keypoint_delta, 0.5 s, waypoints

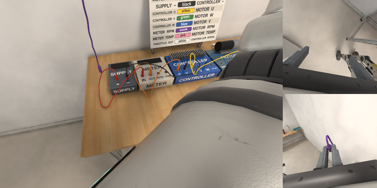R -74 -183 258, -91 18 38, 38 0 92, 11. L -487 263 -177, -11 98 17, 83 0 56, 110. Base. Head -43 54. Camera 479, 0 81 58, 100 0 0

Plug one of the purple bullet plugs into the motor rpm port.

R499501500505497511497497491 L500500501499500499501500497 B500500500
